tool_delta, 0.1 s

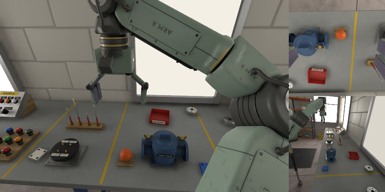R -69 196 325, 0 100 0, -100 0 8, 120. Base. Camera 1368, 0 48 88, 100 0 0

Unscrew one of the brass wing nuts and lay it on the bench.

R481488526500500529460 B500500500
